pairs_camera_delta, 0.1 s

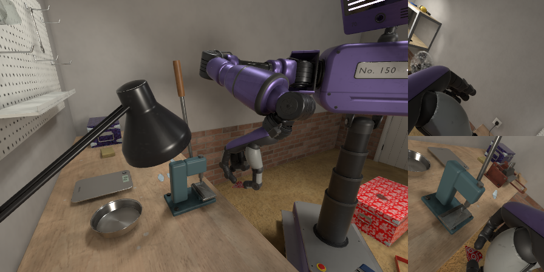R 136 182 690, -1 97 24, -72 -18 67, 15, tips 29 54 195, 30 111 197, 11 79 110, -18 75 98, -39 73 89. L 653 -290 225, -93 33 15, 8 -24 97, 168, tips 26 18 216, 37 -182 218, 7 -183 219, -22 -184 213, -49 -181 180. Camera 459, -1 -95 -32

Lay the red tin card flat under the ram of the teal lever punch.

R: position x=-29 y=-4 z=+21 rotation rx=+0.1 ry=+7.6 rz=+4.2 grip=-15 thumb thumb_x=+0 thumb_y=+5 thumb_z=-1 index index_x=+1 index_y=-5 index_z=-2 middle middle_x=+0 middle_y=+0 middle_z=+0 ring ring_x=+0 ring_y=+1 ring_z=+0 little little_x=+1 little_y=-1 little_z=+0 | L: position x=+0 y=+0 z=+0 thumb thumb_x=+0 thumb_y=+0 thumb_z=+0
